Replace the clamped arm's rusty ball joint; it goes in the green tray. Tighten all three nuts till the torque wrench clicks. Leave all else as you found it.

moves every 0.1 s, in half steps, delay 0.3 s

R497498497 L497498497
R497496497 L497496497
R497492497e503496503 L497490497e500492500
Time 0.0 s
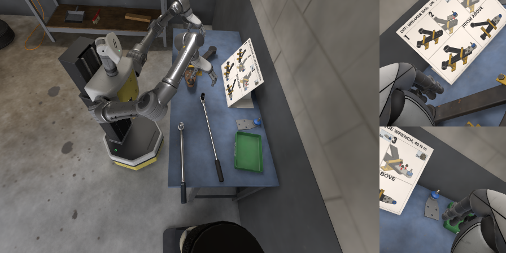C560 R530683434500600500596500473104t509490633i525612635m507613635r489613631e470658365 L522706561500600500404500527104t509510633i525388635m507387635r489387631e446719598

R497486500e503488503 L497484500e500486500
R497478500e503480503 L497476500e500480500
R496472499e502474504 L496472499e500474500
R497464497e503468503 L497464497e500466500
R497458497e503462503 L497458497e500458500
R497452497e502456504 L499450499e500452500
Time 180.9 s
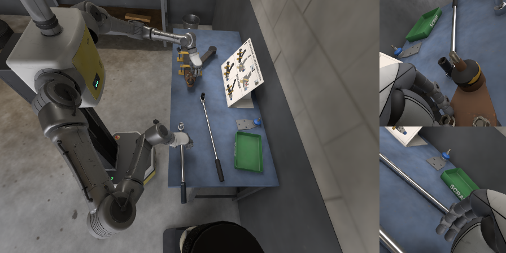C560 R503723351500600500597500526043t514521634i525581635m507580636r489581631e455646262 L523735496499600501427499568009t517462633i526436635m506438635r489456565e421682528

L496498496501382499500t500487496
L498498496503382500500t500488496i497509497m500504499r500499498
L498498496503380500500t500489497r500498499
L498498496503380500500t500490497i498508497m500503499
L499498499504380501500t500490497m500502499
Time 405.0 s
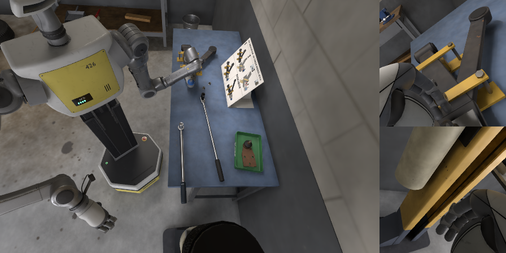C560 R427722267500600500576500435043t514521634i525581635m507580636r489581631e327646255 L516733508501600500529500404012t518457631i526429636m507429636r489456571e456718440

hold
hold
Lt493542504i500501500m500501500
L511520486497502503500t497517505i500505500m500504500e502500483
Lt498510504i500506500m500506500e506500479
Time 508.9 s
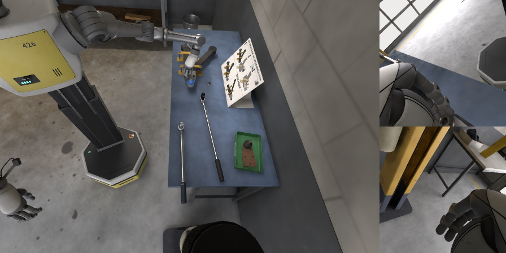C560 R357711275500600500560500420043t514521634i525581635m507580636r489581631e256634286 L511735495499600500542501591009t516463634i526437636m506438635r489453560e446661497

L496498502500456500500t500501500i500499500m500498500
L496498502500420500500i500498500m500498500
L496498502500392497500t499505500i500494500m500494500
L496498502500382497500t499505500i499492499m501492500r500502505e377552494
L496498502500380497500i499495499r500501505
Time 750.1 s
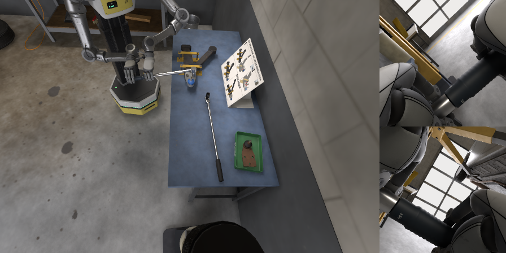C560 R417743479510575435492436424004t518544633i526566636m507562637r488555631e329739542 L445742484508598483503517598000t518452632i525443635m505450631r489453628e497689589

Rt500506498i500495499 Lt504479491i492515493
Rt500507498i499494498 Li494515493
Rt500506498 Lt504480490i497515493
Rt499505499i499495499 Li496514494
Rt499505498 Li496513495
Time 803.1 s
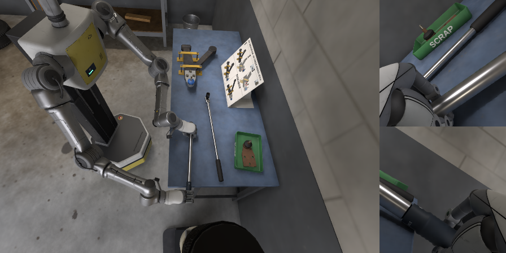C560 R519761294567574506574433490000t518545631i525560633m506554634r489558629e391718330 L519754381512599509401512503000t519450632i524442634m506452631r489451630e465695464

R492496503t500500499i500500499 L486494500493496507500t500501500r500499500
Rt500500499i500500499m500502500r500501499 L484494502495496509500t500501500i500500499m500498500
R493494502t500499500i500501500m500502500r500502500 L483494501493496510500t500502500i500499499m500497500r500497500
R492494503t499495501i500506501m500506501r500507500 L484494499493496507500t499507501i500496500m500492501r500494500
Rt498486502i499513501m500514501r500511501 L487494499495496506500t498514501i500490500m500481503r500489501
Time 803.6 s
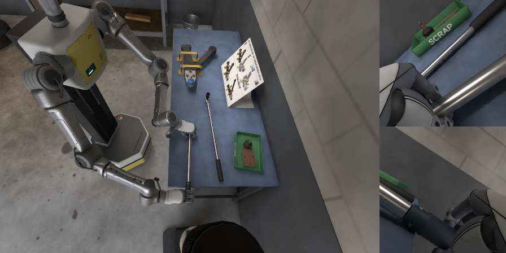C560 R518761294567574506574433491000t517542631i526562634m506555634r489559630e390719330 L516755380508600506400508500000t518452632i524439635m506451631r489450630e465696465

R494496503t497483503i499515501m500517501r500511501 L489492500496498504500t497519501i501487501m500483502r500485501
Rt497483502i499514501m500517501r500512501 L492492500496498504500t497522500i501486501m501482500r500480501
R494496503t498486501i500512501m500515501r500513501 L493494504t497520499i501488501m501481500r500481500
Rt498489500i500510500m500512500r500513501 L494498503500498503500t498513499i500489500m501486501r500488500
R497496503500498500500t499494500i500505500 Lt499506500i500489500m500491501r500488500
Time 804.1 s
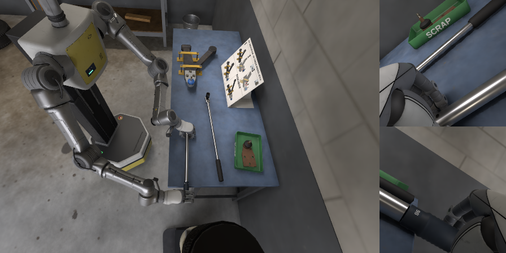C560 R517761294567574506574433491029t515528633i525575635m506571635r489571630e389719330 L513754379502600501400502498024t515470634i524428635m506432634r489436631e464698466

Rr500505500 L496498502499498501500t499504501i500489500m500494501r500489500
Lt499504501i500491500m500493501r500489500
R499496501500502500500 L499498504500502500500i500496500m500495500
hold
Li500502500
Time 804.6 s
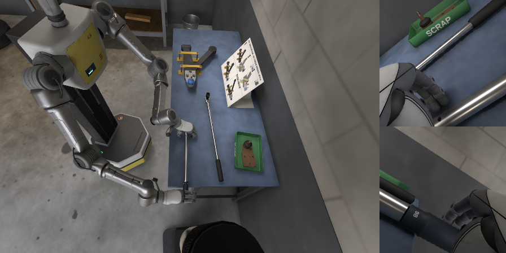C560 R517761294567574507574433492054t513516634i525586635m507585635r489586631e389719330 L512754379500600500400500496060t512487634i525410636m507413635r489413631e464698466

hold
hold
R489484503 L499480501
R479472502 L497462503e513484501
R465460500 L495442509e519480507
R458450498 L491434516e520480514
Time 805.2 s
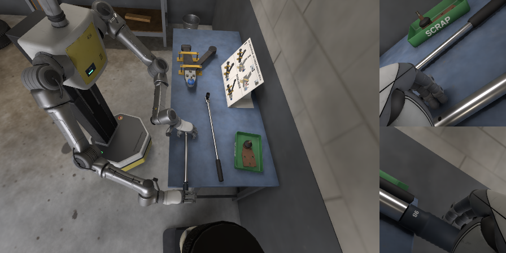C560 R517761294567574506574433491054t513516634i525586635m507585635r489586631e388719330 L512754380500600500400500497064t512490634i525409635m507409635r489408631e465698466

R446442502 L481436535500498500500e518490531
R439432503 L473446552e517500546
R434426506 L467460568
R432424511 L464468573501496501500
R431426512 L463472575
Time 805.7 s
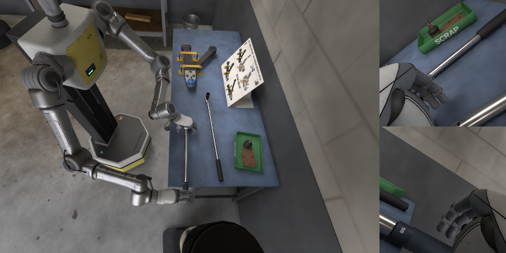C560 R507750293567574506574434491054t513516634i525586635m507585635r489586631e373720326 L510740384501600500400501496064t512490634i525409635m507409635r489408631e469695474

R430428511 L464474570
R434432509 L468478560501498501500
R441438510 L476482549e502504535
R451448509 L485492530e503498520
R461460507
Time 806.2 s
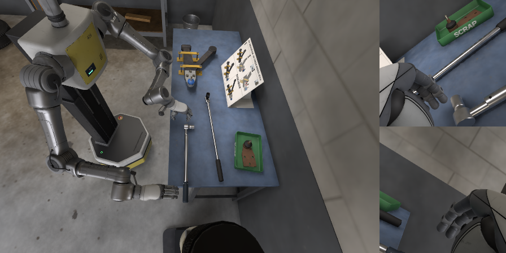C560 R490731295567574506574433491054t513516634i525586635m507586635r489586631e355721326 L501732401501600499400501495064t512490634i525409635m507409635r489408631e470699489

R479476505
R492490503
L499498501
hold
hold
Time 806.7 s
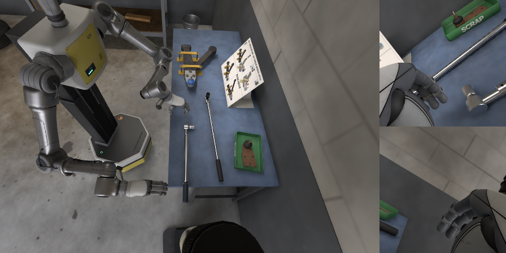C560 R480722296567574506574433491054t513516634i525586635m507586635r489586631e348720326 L499730406500600500400500494064t512490634i525409635m507409635r489408631e470699492

hold
hold
L499500501
hold
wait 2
L511502500500506508500
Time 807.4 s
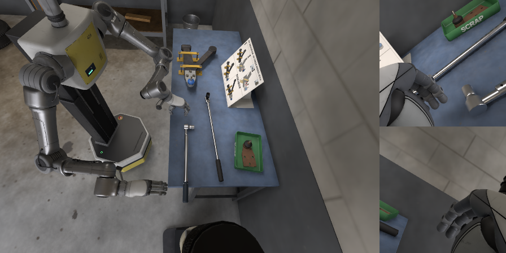C560 R480722296567574506574433491054t513516634i525586635m507586635r489586631e348720326 L499731406500600500400500494064t512490634i525409635m507409635r489408631e470699492

L527506498502514516500
L539508496504520523500
L542508496504522525500
L545508496502522527500
L545508496502522527500
R497498503 L547510494502524527500
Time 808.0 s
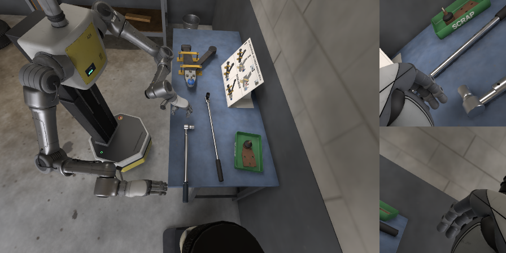C560 R480722296567574506574433491054t513516634i525586635m507586635r489586631e348720326 L504733405488599503401488504064t512490634i525409635m507409635r489408631e473695492

L547510494502524524500
L547510494502524524500
L544514494502522524500
L532530495501516520500
L520548499500510511500
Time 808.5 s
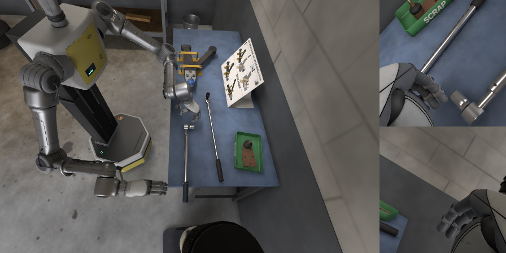C560 R480722296567574506574433491054t513516634i525586635m507586635r489586631e348720326 L515736403466593512409464523064t512490634i525409635m507409635r489408631e477687486

L504556501499506504500e491508480
L493550502
L482532502
L475514501
L482500502
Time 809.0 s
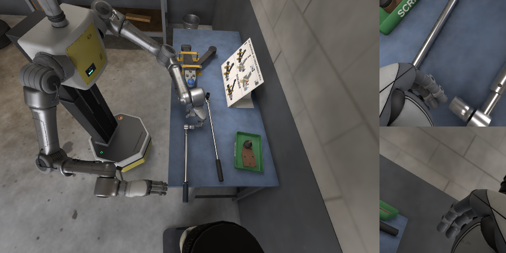C560 R480722296567574506574433491054t513516634i525586635m507586635r489586631e348720326 L521746402455588517418452532064t512490634i525409635m507409635r489408631e476686479

hold
hold
Li501503500
L496498502
L493488502i501504500
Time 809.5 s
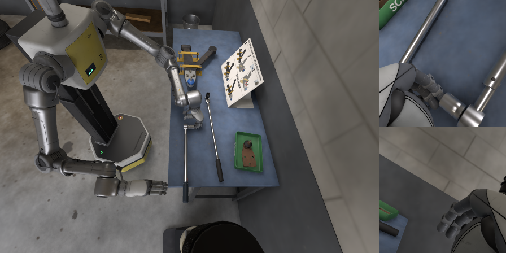C560 R480722296567574506574433491054t513516634i525586635m507586635r489586631e348720326 L518749402456588517418453532065t512490634i524407635m507409635r489408631e475688481

L490478502
L487472502i501505500
L486470500i500502500
L483470501i500502500
L480472501
L477476501
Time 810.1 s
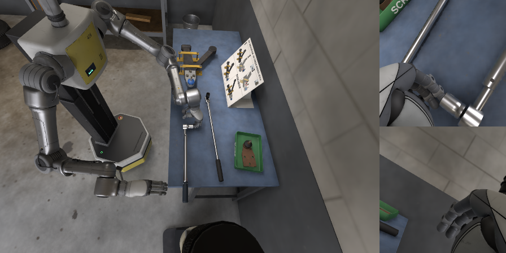C560 R480722296567574506574433491054t513516634i525586635m507586635r489586631e348720326 L515744402456588517418453532064t512490634i525410635m507409635r489408631e476688482

L475478501
L472480501i500501500
L470482499
L470486499i500499500
L470490499
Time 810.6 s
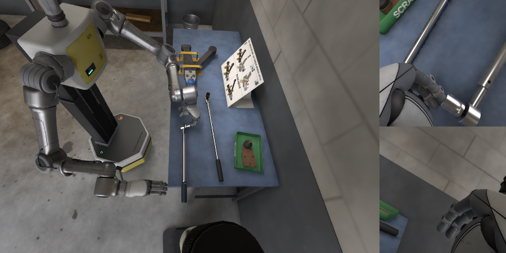C560 R480722296567574506574433491054t513516634i525586635m507586635r489586631e348720326 L510739402457589517418453532064t512490634i525410635m506409635r489408631e476688484

L467494500
L470494499m501498501
L480482501m501496501
L492468500
L499450501i500497500e515472495
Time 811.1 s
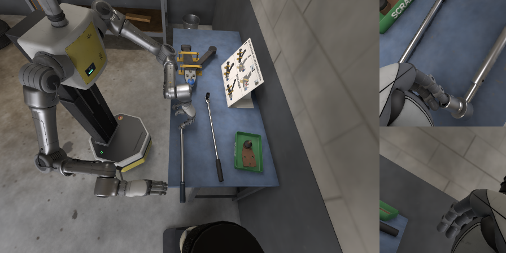C560 R480722297567574506574433491054t513516634i525586635m507586635r489586631e348720326 L503736401457589517417454532062t512490634i525410635m506412635r489408631e476690486

L500436503i500499500m499500500
L499430504m500501500
L497438503
L497462503
L499484501
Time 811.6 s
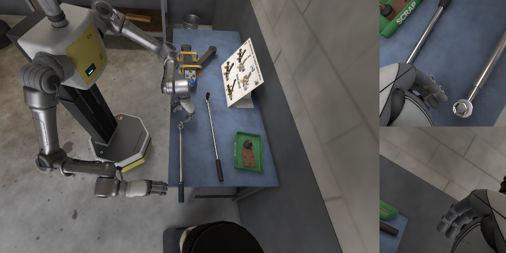C560 R480722296567574506574433491054t513516634i525586635m507586635r489586631e348720326 L502723401456589516418453532065t512490634i525409635m506408635r489408631e479684486

hold
L499498501
L502498504
L516502518501494496500
L535508533500490492500
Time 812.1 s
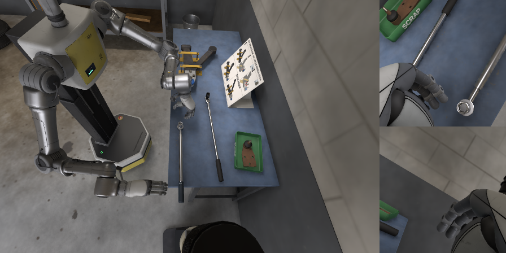C560 R480722296567574506574433491054t513516634i525586635m507586635r489586631e348720326 L502719401456588517418453532065t512490634i525409635m507409635r489408631e480682485

L552516549498484487500
L564518557497482483500
L573522566497478480500
L578522568498476479500
R499498501 L581524571498476479500
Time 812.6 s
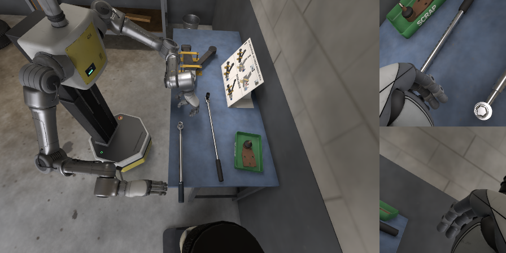C560 R480722296567574506574433491054t513516634i525586635m507586635r489586631e348720326 L512722409462592512411460524065t512490634i525409635m507409635r489408631e480683493

L583524572498476479500e497504544
L581524571496476477500e497504541
L581526571496476477500
L578532568497476480500
L570540563497480480500
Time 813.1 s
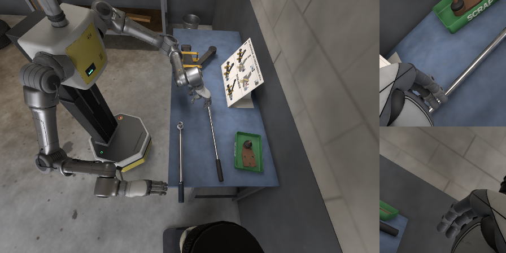C560 R480722296567574506574433491054t513516634i525586635m507586635r489586631e348720326 L534728426477597504403477505065t512490634i525409635m507409635r489408631e479685505

L544564541498486487500
L516586518
L499588501
L494572500e486526489
L484546499
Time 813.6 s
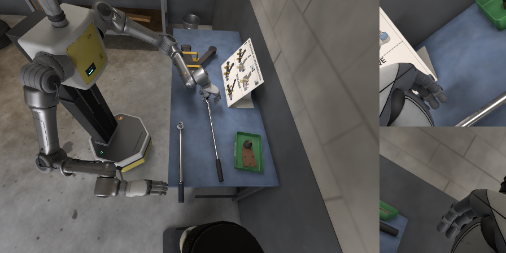C560 R480722296567574506574433491054t513516634i525586635m507586635r489586631e348720326 L549742438488599499401488491065t512490634i525409635m507409635r489408631e476690508

L476522499
L474506498499498499500
L476500496499496499500
L476498494500494500500
L474498492500494500500
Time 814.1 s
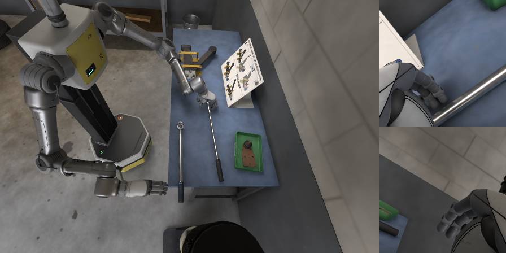C560 R480722296567574506574433491054t513516634i525586635m507586635r489586631e348720326 L545753437489599499401489491065t512490634i525409635m507409635r489408631e473696508

L471500492500494500500i500502500
L469500492500496500500r499501500
L470500491500496500500i500503500m499503499
L474498492500496500500
Li500504500m500504499
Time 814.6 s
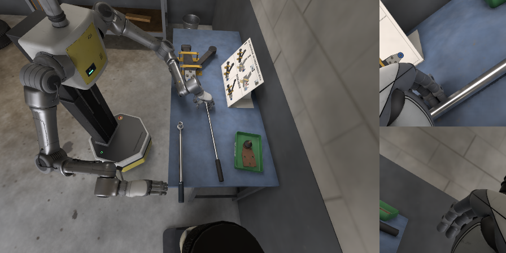C560 R480722296567574506574433491054t513516634i525586635m507586635r489586631e348720326 L540753435490600499402490485066t512490634i525407635m507407636r489407631e471698509

L493498499
hold
Lm500503500
Li499502500
L506490503
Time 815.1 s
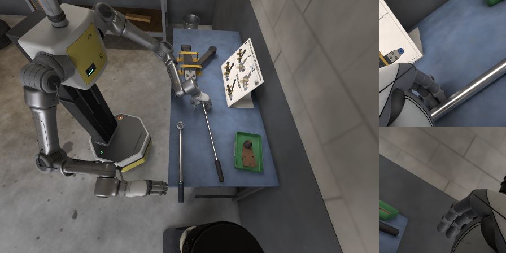C560 R480722296567574506574433491054t513516634i525586635m507586635r489586631e348720326 L537753434490600498402490484064t512490634i525409635m506409635r488408631e470700508

L513478504
L513456504500500497500i500501500m500501500
L506436503501500493500i501499500m500498501e517474505
L497414500502500489500e517470508
L490404496502500483500m500498500e517470505
L478416485505500474500i500499500
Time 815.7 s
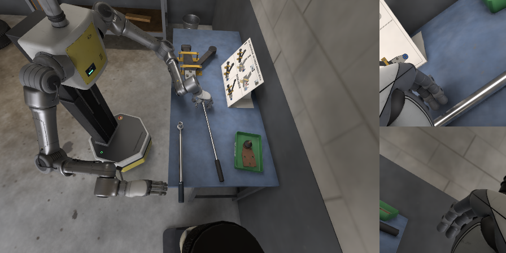C560 R480722296567574506574433491054t513516634i525586635m507586635r489586631e348720326 L539745434492600499402492484063t512490634i524411635m506411635r488408631e472696509

L470440474506500467500
L464458469507500463500
L462464467506500462500
L462468467507500460500
L464468469509500462500e502504469
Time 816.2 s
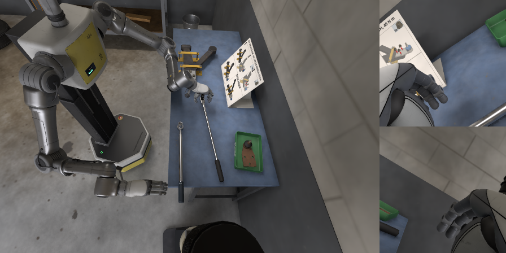C560 R480722296567574506574433491054t513516634i525586635m507586635r489586631e348720326 L535727430516599503403517484064t512490634i525409635m506409635r488408631e474694509

L465470470507500463500e503500467
L468472470505500466500e502500469
L474478475505500472500
L478484482505500477500
L488490492
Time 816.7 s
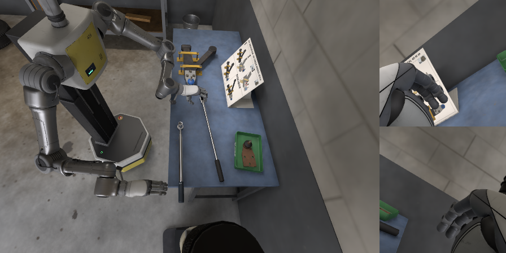C560 R480722296567574506574433491054t513516634i525586635m507586635r489586631e348720326 L527718422548587508414548485064t512490634i525409635m506409635r488408631e474695502

hold
L499498501500500500500
hold
hold
hold
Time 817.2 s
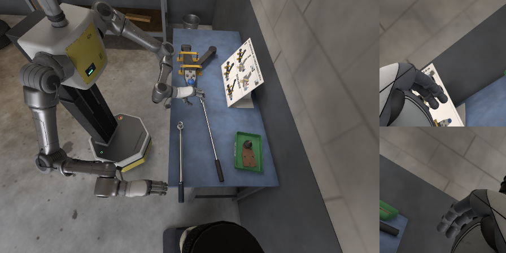C560 R480722296567574506574433491054t513516634i525586635m507586635r489586631e348720326 L525716419556582510419557486064t512490634i525409635m506409635r488408631e473695499

hold
hold
hold
hold
hold
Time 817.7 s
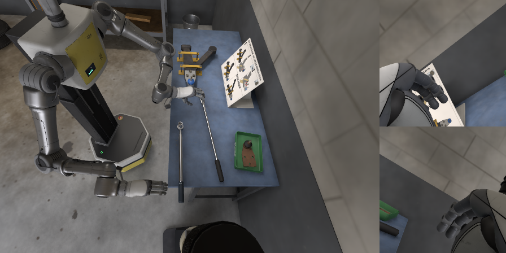C560 R480722296567574506574433491054t513516634i525586635m507586635r489586631e348720326 L525716419556582510419557486064t512490634i525409635m506409635r488408631e473695499

done
